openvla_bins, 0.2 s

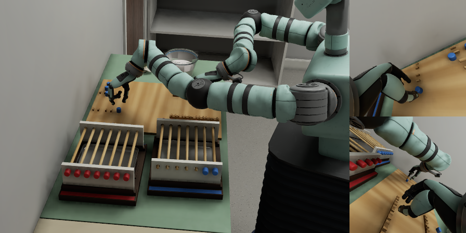R 76 -59 1570, -30 86 41, -95 -32 -2, 15, tips 13 26 105, 20 53 105, 6 53 105. L -194 -54 1609, -4 84 54, 90 -21 39, 15, tips 13 -21 105, 13 -59 105, 5 -37 62. Base. Camera 890, 4 -84 -54

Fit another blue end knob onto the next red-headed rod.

128 128 128 128 128 128 47 128 128 128 128 128 128 128 128 128 128 131 129 128 128 128 48 128 128 128 128 128 128 128 128 128 128 128 128
